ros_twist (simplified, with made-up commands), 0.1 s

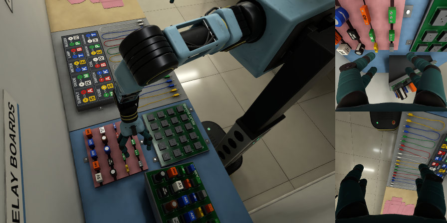R 460 84 1183, 0 0 -100, 0 100 0, 112, tips 19 -66 131, 19 66 131, -19 66 131, -19 -66 131. L 52 539 912, -49 10 -87, -21 -98 1, 64, tips 19 39 131, 19 -41 131, -19 -41 131, -19 41 131. Base. Camera -223 670 1684, 39 -36 -85, -55 -83 10

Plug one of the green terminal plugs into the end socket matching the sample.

right_twist: {linear: {x: 0.000, y: 0.000, z: 0.000}, angular: {x: 0.00, y: 0.00, z: 0.00}}
right_gripper: {position: 0.112}
right_thumb: {thumb_x: 0.000, thumb_y: 0.000, thumb_z: 0.000}
right_index: {index_x: 0.000, index_y: 0.000, index_z: 0.000}
right_middle: {middle_x: 0.000, middle_y: 0.000, middle_z: 0.000}
right_ring: {ring_x: 0.000, ring_y: 0.000, ring_z: 0.000}
left_twist: {linear: {x: 0.000, y: -0.005, z: -0.016}, angular: {x: 0.00, y: 0.00, z: 0.00}}
left_gripper: {position: 0.043}
left_thumb: {thumb_x: 0.000, thumb_y: -0.038, thumb_z: 0.000}
left_index: {index_x: 0.000, index_y: 0.038, index_z: 0.000}
left_middle: {middle_x: 0.000, middle_y: 0.038, middle_z: 0.000}
left_ring: {ring_x: 0.000, ring_y: -0.038, ring_z: 0.000}
cmd_vel: {linear: {x: 0.000, y: 0.000}, angular: {z: 0.00}}
